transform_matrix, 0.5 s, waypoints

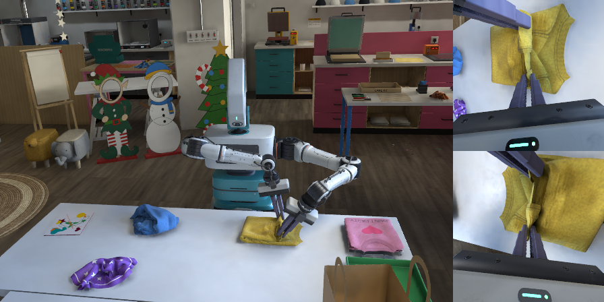R 315 209 801, 0 21 -98, 0 -98 -21, 8. L 444 219 802, -17 -52 -84, -10 85 -51, 10. Base. Camera 1930 280 1725, -92 -17 -35, -17 99 -4
right matrix: 1.000 -0.004 -0.002 0.315 -0.004 -0.979 0.205 0.209 -0.003 -0.205 -0.979 0.801; gripper: 0.008
left matrix: -0.979 -0.104 -0.175 0.444 0.002 0.853 -0.522 0.219 0.204 -0.511 -0.835 0.802; gripper: 0.010
base: 0.000 0.000 0.000

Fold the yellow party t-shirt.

right matrix: 1.000 -0.003 0.003 0.315 -0.004 -0.978 0.211 0.211 0.002 -0.211 -0.978 0.799; gripper: 0.007
left matrix: -0.979 -0.106 -0.173 0.444 0.002 0.847 -0.531 0.221 0.202 -0.520 -0.830 0.799; gripper: 0.005
